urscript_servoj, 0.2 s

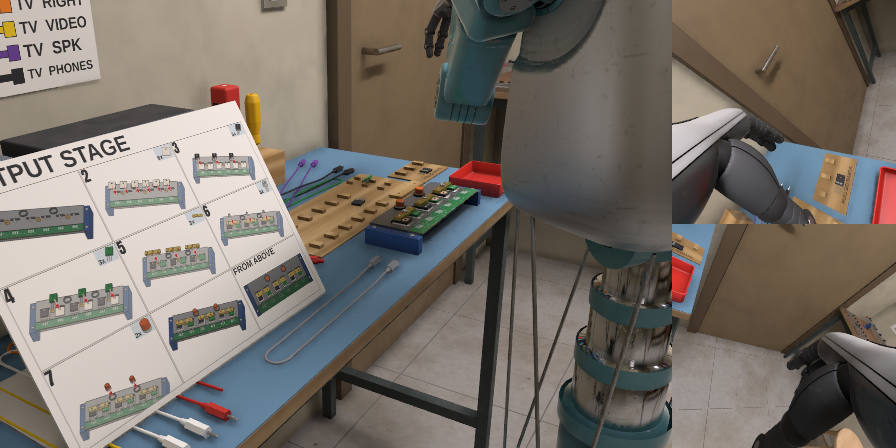R joints -21 49 23 144 43 -81 27, 334 -351 157, -2 0 -100, 100 0 -2, 72, tips 15 -12 123, 16 105 124, 6 44 75. L joints 47 -15 -25 105 -13 -115 21, 509 36 269, 0 0 -100, -100 0 0, 96, tips 15 12 123, 21 -106 124, 4 -106 125. Torso joints 342. Base. Camera -665 743 453, 86 -34 -37, -37 -93 -1
servoj([-0.3658, 0.8532, 0.4008, 2.5101, 0.7431, -1.4141, 0.4791]) # right
rq_move(64) # right
set_thumb([0.015, -0.012, 0.123]) # right
set_index([0.016, 0.105, 0.124]) # right
set_middle([0.006, 0.044, 0.075]) # right
servoj([0.8231, -0.2596, -0.4336, 1.8368, -0.2228, -2.0095, 0.3663]) # left
rq_move(0) # left
set_thumb([0.015, 0.012, 0.123]) # left
set_index([0.021, -0.106, 0.124]) # left
set_middle([0.004, -0.106, 0.125]) # left
set_torso([0.342])
set_base([0.000, 0.000, 0.0000])

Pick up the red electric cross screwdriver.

rq_move(65) # right
set_index([0.016, 0.106, 0.124]) # right
set_middle([0.006, 0.043, 0.075]) # right
set_base([0.000, 0.000, -0.0002])
